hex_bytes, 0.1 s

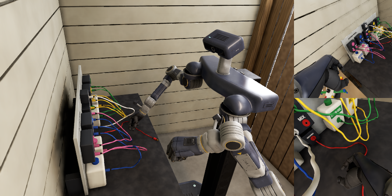R -89 951 1175, -24 69 -69, -59 46 67, 12, tips 15 27 125, 15 65 125, 7 43 74, -9 41 66, -21 39 60. L 120 573 552, -17 96 21, 96 22 -20, 12, tips 15 -28 124, 16 -66 125, 6 -44 75, -10 -40 66, -21 -39 59. Base. Camera 1014, 1 51 86, 100 -2 0

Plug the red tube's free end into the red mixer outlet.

7C47C27EE7FB7BA729DE7800800800800800800800800800800800800800800800800800800800800800DF1800800800800800800800800800800800800800800800800800800
